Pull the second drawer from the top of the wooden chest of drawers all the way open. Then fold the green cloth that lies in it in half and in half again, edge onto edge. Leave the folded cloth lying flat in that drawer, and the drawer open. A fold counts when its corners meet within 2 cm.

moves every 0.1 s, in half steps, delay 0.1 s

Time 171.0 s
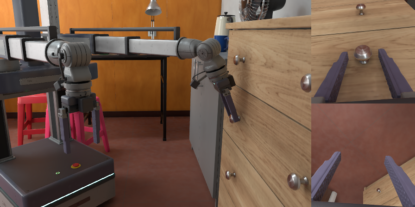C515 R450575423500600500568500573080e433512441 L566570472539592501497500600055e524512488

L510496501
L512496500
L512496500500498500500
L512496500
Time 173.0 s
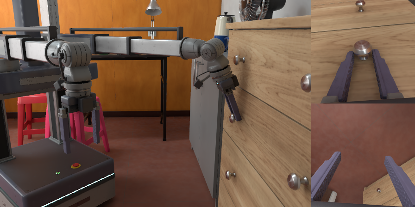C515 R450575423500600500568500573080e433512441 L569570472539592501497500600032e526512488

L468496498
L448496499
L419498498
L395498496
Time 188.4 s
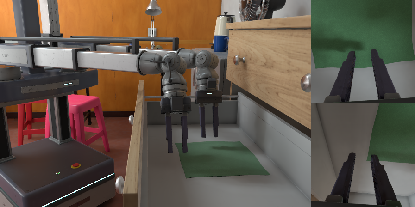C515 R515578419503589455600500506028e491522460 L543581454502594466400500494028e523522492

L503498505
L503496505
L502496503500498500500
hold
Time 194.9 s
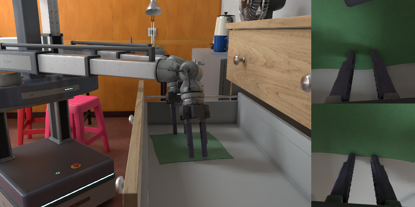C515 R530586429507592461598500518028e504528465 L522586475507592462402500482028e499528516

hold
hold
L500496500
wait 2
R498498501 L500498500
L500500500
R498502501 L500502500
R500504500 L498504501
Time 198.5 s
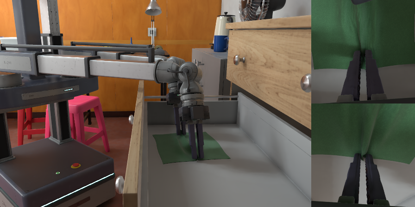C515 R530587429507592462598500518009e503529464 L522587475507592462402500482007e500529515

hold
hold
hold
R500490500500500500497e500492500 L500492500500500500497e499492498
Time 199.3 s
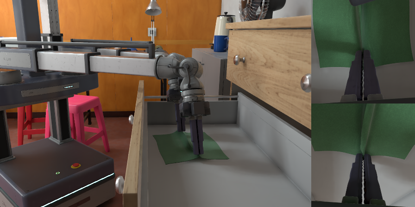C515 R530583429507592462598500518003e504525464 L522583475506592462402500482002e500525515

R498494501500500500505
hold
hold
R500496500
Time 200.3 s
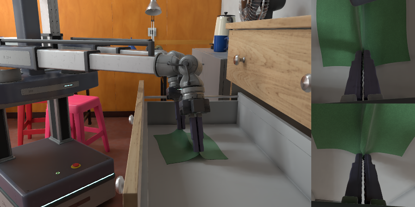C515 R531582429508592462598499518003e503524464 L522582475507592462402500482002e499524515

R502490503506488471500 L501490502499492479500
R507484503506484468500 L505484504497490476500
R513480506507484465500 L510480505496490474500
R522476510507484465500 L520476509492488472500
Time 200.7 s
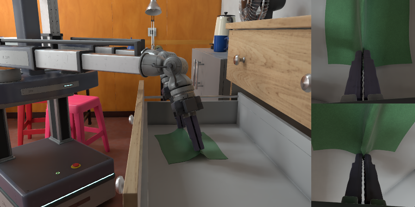C515 R531580429526590466595482526003e492523463 L523580475520590462403512477002e492523516

R532470513507484465500 L526472512491488470500
R540466515507484465500 L535466516491488470500
R549460519507482465500 L544460518491486470500
R560456525507482465500 L551456523490486469500
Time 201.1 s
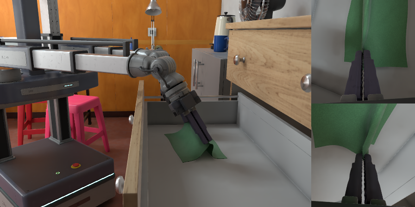C515 R539574432554581476582456535003e484524460 L529574478543581460411531467002e485524520

R567452529507484465500 L558452526490486469500
R575448531505484466500 L565448530490484469500
R570450530505486469500 L562450528491486470500
R538466519505492481500 L529466517496490482500
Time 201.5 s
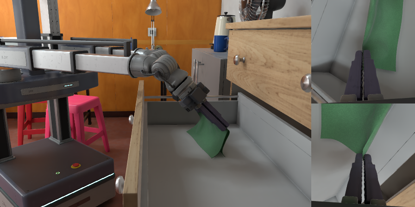C515 R553565438574566486565437542003e485524459 L542565483563566460423546455002e484524524

R494488506506498494500 L490488504
R453510489504502507500 L450510491504500507500
R427526481504504518500 L426528482508504516500
R415540477502506527500 L415540477512506523500
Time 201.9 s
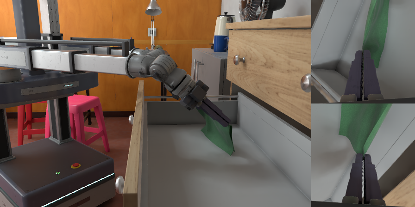C515 R552564438576564489562433541003e483524458 L540564483567564461426549453002e481524525

R417546476503508531500 L417546476513508529500
R429548480503508536500 L429548480514508534500
R440546483504508537500 L441548484515508536500
R457544487502506538500 L455544488515508536500
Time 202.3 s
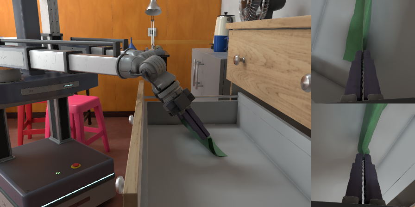C515 R535574434559580488578448536003e477524456 L523574479549580466415536462002e475524520

R468538489502506538500 L466538490515508536500
R480532494504506537500 L478532495515508536500
R484526496505506535500 L485528498515508536500
R490520499502504529500 L490520499511506533500
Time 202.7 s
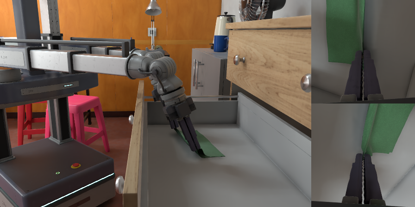C515 R529581432539591488589467531003e484523453 L517581477529591472407520469002e482523513

R493512500500502523500 L494512501508506528500
R497504499499502514500 L496504500505504520500
R497500499500502507500 L498500501501504513500
R498498501 L498498501500502507500
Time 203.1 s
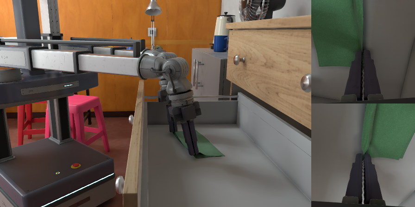C515 R528584432522597488594482529003e492523452 L515584477508597478404502474002e492523509

R500498500498500501500
R500498500
hold
hold
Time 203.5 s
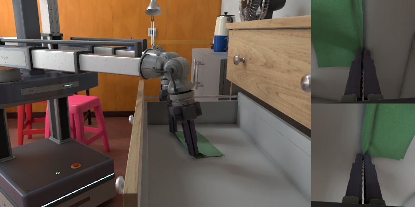C515 R528585432521597488594484529003e493523452 L515585477506597477403500474002e494523509

hold
hold
hold
hold
R500496500500500500518 L498496501500500500518
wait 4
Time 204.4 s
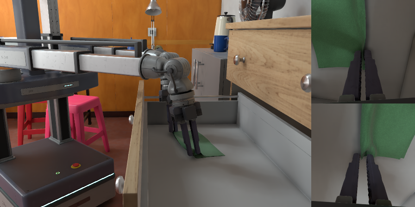C515 R528585432521597488594484529012e493524452 L515585477506597477403500474005e494524509

hold
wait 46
R496496500 L497496502
R493496500 L494496501
R489496497 L490496499
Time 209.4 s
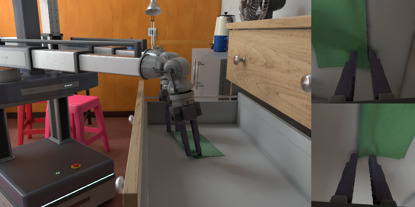C515 R527585432521597488594484529021e493524452 L515585477506597477403500474020e494524509

R486496497 L485498495
R486496497 L485498495
R486496497 L487496498
L493496500
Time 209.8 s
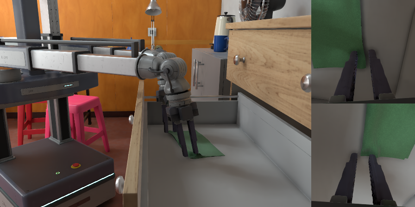C515 R525585431521597488594484529021e491524452 L513585476506597477403500474020e492524508

hold
hold
hold
R498492501 L498492501
R498482501e500484500 L498482501e499484498
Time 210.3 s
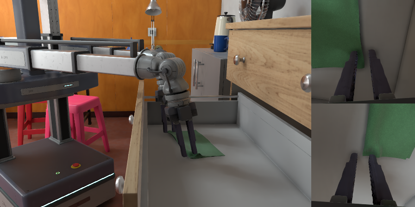C515 R524585431521597488594484529021e490524452 L512585476506597477403500474020e491524508

R498470501e500474500 L498472501e499474498
R498470501e500472500 L498470501e499472498
R500480500e500484500 L500480500e500484500
hold
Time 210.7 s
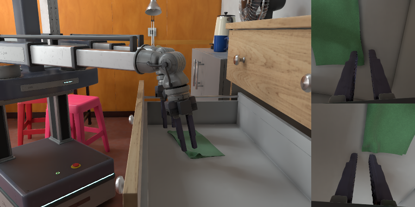C515 R524580431521597488594484529021e490519452 L512580476506597477403500474020e491519508

hold
R498498501 L498498501
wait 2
R498496501500500500514 L500498500500510500514
R501496502 L500498500502524499500
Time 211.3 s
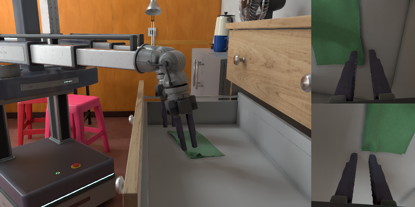C515 R524580431521597488594484529021e490519452 L512580476506597477403500474020e491519508

R502496503 L503500501504542500500
R503496505 L503500501504560500500
R501498506 L510500501504572500500
R501496506 L515500502506576499500
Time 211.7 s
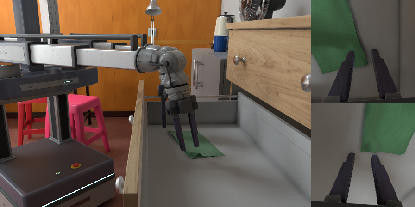C515 R525580431521597488594484529034e490519452 L512580476500598479400501502034e495519507

R501496506 L521500499506578499500
R504496507 L521500499505576497500
R502496508500496500500 L523500500505578497500
R502498508500492500500 L523500500505578497500
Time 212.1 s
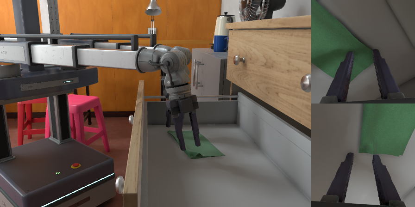C515 R525580433521597488594484529035e491519453 L516581476491598485415501553034e504519503

R500498507500486500500 L523500500504576495500
R502498508501482502500 L522498498503576493500
R500496507499478503500 L522498498503578493500
R501498509499476503500 L521498496503578493500
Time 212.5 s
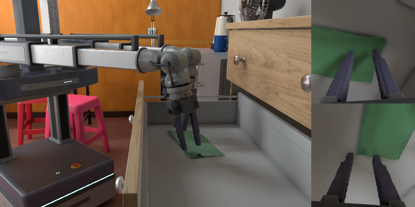C515 R526580434521597490592484537035e491519453 L521581476489599494455500589034e510519497

R499498510499476503500 L520498497501578495500
R501498509499476503500 L518498496500576493500
R501498509499474503500 L517498494499576494500
R502498511498474501500 L517498494499578494500
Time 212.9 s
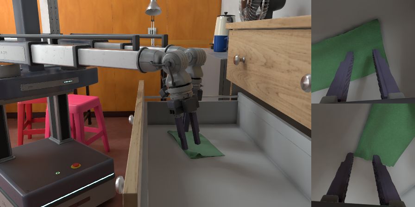C515 R526580435520598493585486550035e492519453 L525581475491600500501500600034e513519492

R500498512498474501500 L517498494498578492500
R498498513499474503500 L517498494496578493500
R497498511499474503500 L515498493497578495500
R500498512497476502500 L515498493495578496500
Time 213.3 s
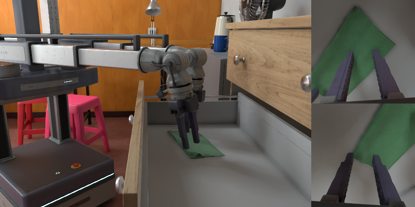C515 R527580437520598496575487565035e492519453 L529582473496600502553500585034e514519490

R500498512497476502500 L514498492495578496500
R498498513498476501500 L514496492495578496500
R497498511499474503500 L513496490493578497500
R497496514498474501500 L511496491492578498500
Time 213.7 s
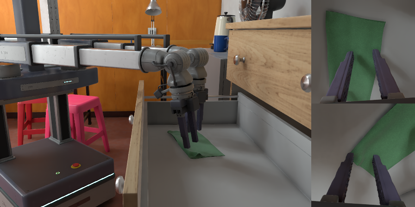C515 R527581440519598498561490579035e493519454 L532582472500600500592500539034e515519489

R499498514497474502500 L511496491493576500500
R497498514497476502500 L510496489495576499500
R497498514498476501500 L510496489496578500500
R497498514498474501500 L507496489494578501500
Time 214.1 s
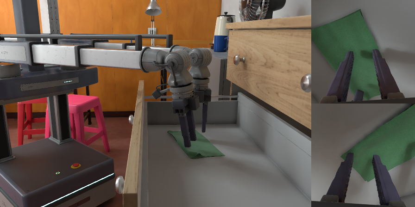C515 R526581443517598500546492589035e494519456 L535582469499600495599500485034e518519490

R497498514498474501500 L507496489494578501500
R497498514497474502500 L507496489495578503500
R495498515498476501500 L506496487496576505500
R496498516498474501500 L505496485496576505500
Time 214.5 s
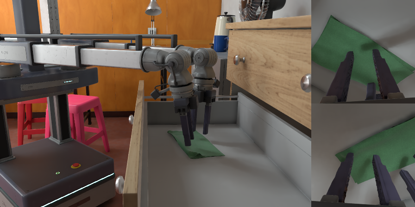C515 R526581445516599501529494596035e494519457 L537581467494600494577500436034e522519488

R495498522497466502500 L505494481496574505500
R492498529494456501500 L506494475496568505500
R490498534494448501500 L503496475497544502500
R490496537495446499500 L502496480498520501500
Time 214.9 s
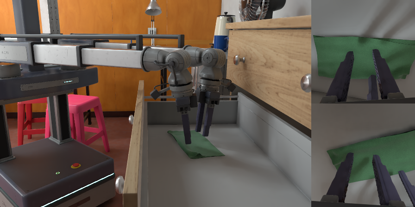C515 R525581450515599503505496600035e494519460 L538581463488599496535500406034e528519483

R491496531496458500500 L500496488
R494496520497472499500
R496496509
R498496504500496500500
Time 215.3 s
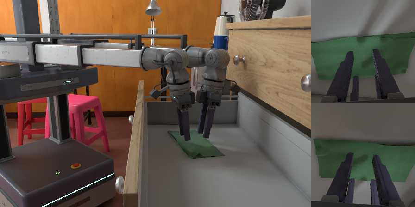C515 R524581456514599504475500597035e493519465 L538581460487599496526500404034e529519480

hold
hold
hold
hold
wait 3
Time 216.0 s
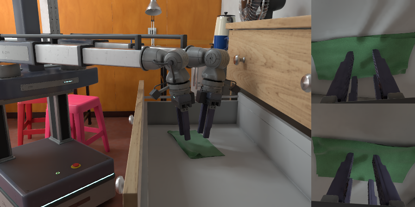C515 R523581456513599504474500596035e493519465 L538581460487599496527500404034e529519480

R498496501 L499496503500502500500
R498496504498502501500
L498496504500504500500
R498496504499502498500 L498496504
R498498501499502498500
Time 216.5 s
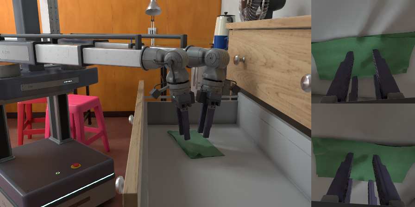C515 R523581456513599503474500597035e493519466 L538581460486599497525500403034e529519480

hold
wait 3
L498498501
R498500501 L498500501
R498502501 L500502500
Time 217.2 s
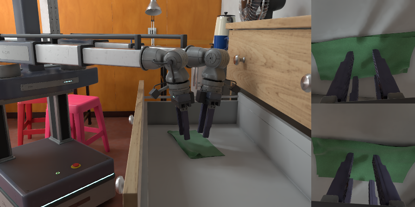C515 R523581456514599503475501597035e492519466 L538581460486599497525500403034e529519480

R498502501 L500502500
R500502500 L498502501
R500504500 L498504501
R498506501 L498506501
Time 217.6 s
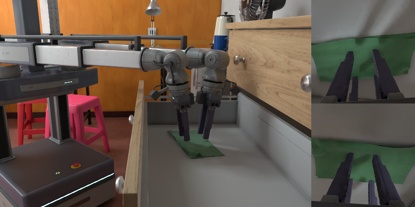C515 R523582457514599503475501597035e492520466 L538582460486599497525500403034e529520480

R498506501 L500506500
R498506501 L498506501
R498506501 L498506501
R498508501 L498508501
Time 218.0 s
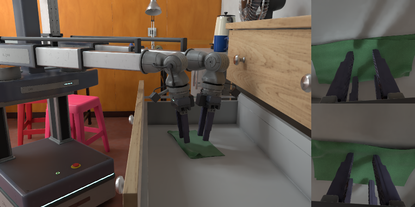C515 R523584457514599503475501597035e492522466 L538584460486599497525500403034e529522480

R500506500 L500506500
R500506500 L500506500
R498504501 L498504501
R498504501 L498504501
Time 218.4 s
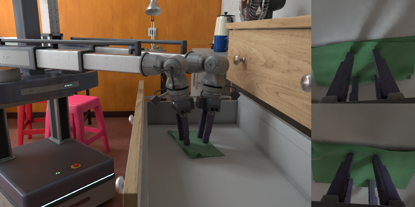C515 R523586456514599503475501597035e492524466 L538586460486599497525500403034e529524480

R498502501 L498502501
R500502500 L500502500
hold
hold
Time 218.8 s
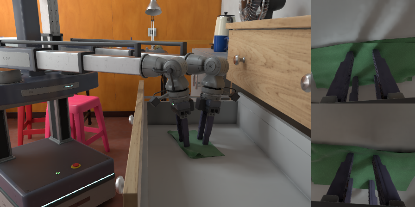C515 R523587457514599503475501597034e492525466 L538587461486599497525500403034e529525480

hold
R500500500500500500495 L500500500500500500495
hold
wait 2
R500500500500500500495
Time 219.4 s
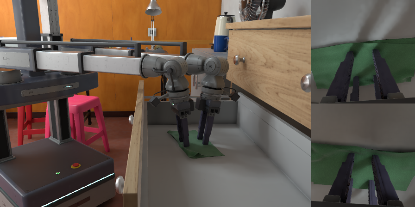C515 R523587457514599503475500597030e493525466 L538587461487599497524500403031e529525480

L499500498500500500495
R500500500500500500495
L500500500500500500495
R499500498500500500495
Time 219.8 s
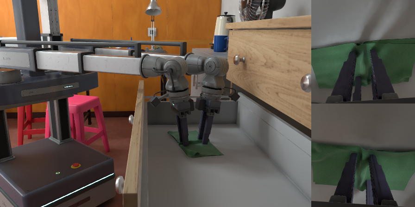C515 R523587457513599503475500597022e493525466 L538587461487599497525500403021e529525480

L500500500500500500495
R499500498500500500495
L500500500500500500495
R500500500500500500497
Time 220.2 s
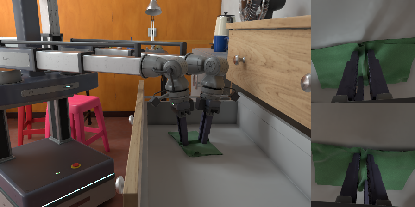C515 R523587457514599503475500597012e493525466 L538587461487599497525500403016e529525480

L500500500500500500497
R500500500500500500497
L499500498500500500497
hold
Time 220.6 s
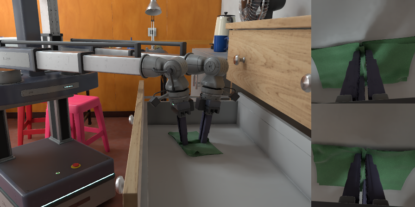C515 R523587457514599503475500597008e493525466 L538587461487599497525500403009e529525480

hold
hold
L500500500500500500497
L500500500500500500505
L500500500500500500505
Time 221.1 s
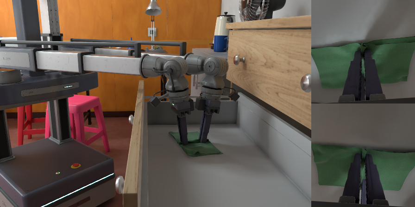C515 R523587457514599503475500597008e493525466 L538587461487599497525500403005e529525480

hold
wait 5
R499498498 L500498500
R499492498e500492500 L500492500e500492500
R500484500e500484500 L500484500e500484500
